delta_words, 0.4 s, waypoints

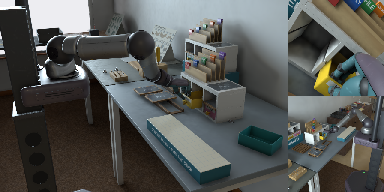R 195 558 1404, 35 93 10, 87 -37 33, 0, tips 16 39 124, 24 53 125, 6 53 125, -10 42 56, -22 42 51. Base. Camera 630, -1 36 93, 100 3 0

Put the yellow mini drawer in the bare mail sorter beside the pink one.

R right 16 down 22 away 7 tipaway 0t503513495i498491496m499491495r500500500l500500500 B500500500
